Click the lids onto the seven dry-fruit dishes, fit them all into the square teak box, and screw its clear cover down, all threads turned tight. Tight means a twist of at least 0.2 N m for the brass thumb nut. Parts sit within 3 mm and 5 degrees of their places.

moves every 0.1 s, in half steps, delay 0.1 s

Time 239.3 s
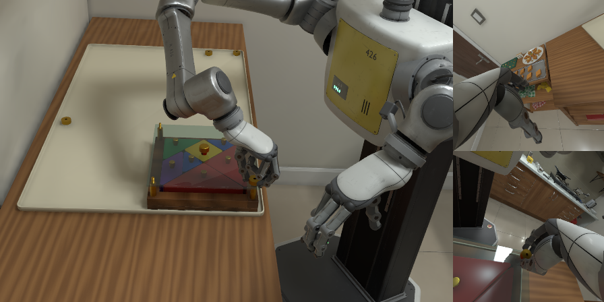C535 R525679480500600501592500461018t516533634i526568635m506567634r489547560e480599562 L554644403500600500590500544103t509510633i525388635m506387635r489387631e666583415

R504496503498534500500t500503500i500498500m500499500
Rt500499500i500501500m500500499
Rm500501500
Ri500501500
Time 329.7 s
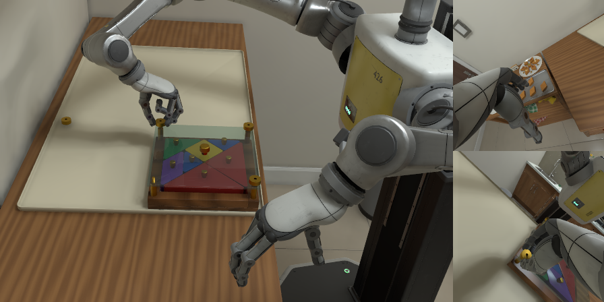C535 R467678534501600501599499515018t516532634i526567635m506568634r489547560e488601588 L527644385500600500597500524103t509510633i525388635m506387635r489387631e640583373

R504498503498606500500t502518495i498493498
R504500501496606499500t502519494i498492498m500495498
R504498501498608502500t502519494m500494498e544490588
R504498501498608502500t502519494
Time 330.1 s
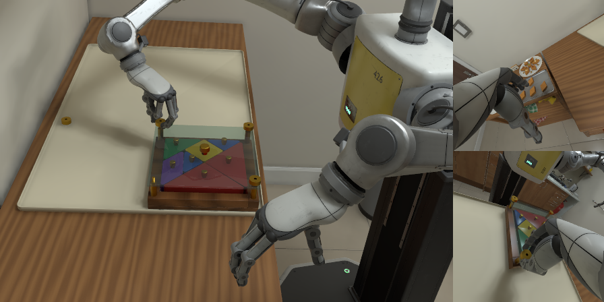C535 R468678535501600501579499439018t516532634i526567635m507567634r489547560e494604607 L527644385500600500597500524103t509510633i525388635m506387635r489387631e640583373

R502500498497606504500t502518495
R502500500497602504500t502518495i499493498m500495498
R502498500498588502500t501517495
R502498498498566502500t501512497i499495499m500496499
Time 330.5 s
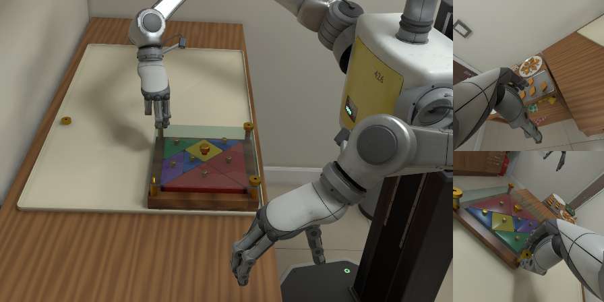C535 R468678535501600500513500401018t516533634i526567635m507568634r489547560e506599623 L527644385500600500597500524103t509510633i525388635m506387635r489387631e639583373

R502498498498534502500t500503499i499498499m500498499
R502496498498510502500t500499500i500501500m499500500
Rm500501500
Ri500501500
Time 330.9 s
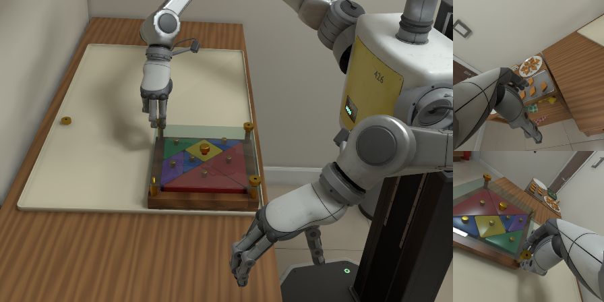C535 R468678534500600499490499401021t515530634i526567635m506568634r489547560e510595626 L527644385500600500597500524103t509510633i525388635m506387635r489387631e639584373

Rt500500499i500502500m500502500
Rt500498500i500504500m500504500
Rt499495499i500507500m500506500r500498504
Rt499495500i500507500r500499505
Rt500497500m500504501r500499506
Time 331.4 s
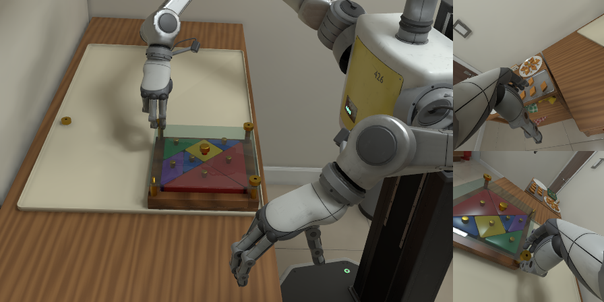C535 R468678534500600499490499400028t515528634i526571635m507572634r489547561e510595627 L527644385500600500597500524103t509510633i525388635m506387635r489387631e639583373

Rr500499506
Rt500501500r500499505
Rr500498504
hold
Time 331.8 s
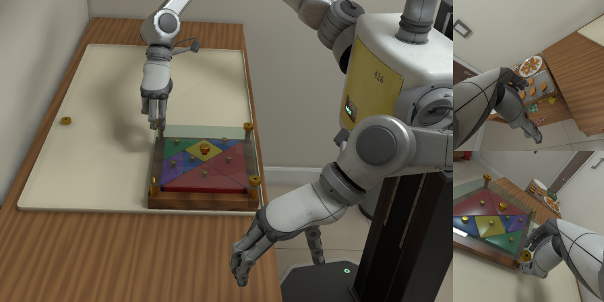C535 R468678534500600499490499400035t514525634i526576635m507576635r489545569e510595627 L527644385500600500597500524103t509510633i525388635m506387635r489387631e639583373

hold
R502490500r500500501
R502476502e505484497
R502476502500484500500
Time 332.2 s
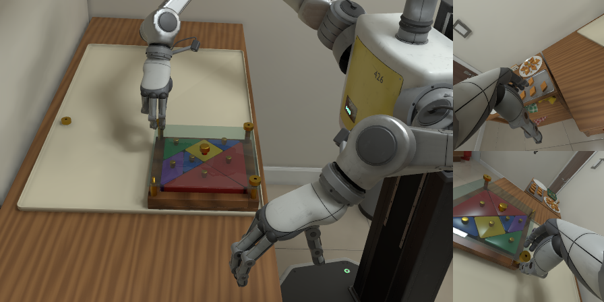C535 R468677534500600499490499400034t514525634i526576635m507576635r489543571e510594627 L527644385500600500597500524103t509510633i525388635m506387635r489387631e639583373

R504488503500456500500
R502498502500428500500
R500502502500408500500
R500500500500396500500
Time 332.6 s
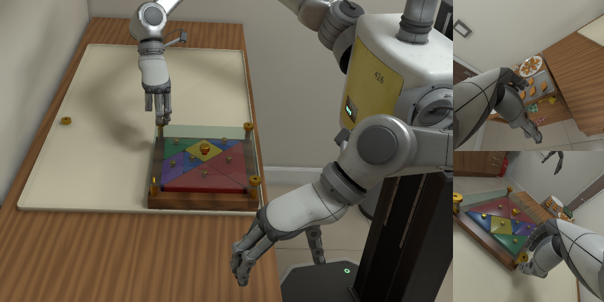C535 R468674535500600499530499404034t514525634i526576635m507576635r489544571e507597624 L527644385500600500597500524103t509510633i525388635m506387635r489387631e639584373

R502498498502392498500e439522413
R502498498502392498500
R502498500502392500500
R502500500502392500500e461500402
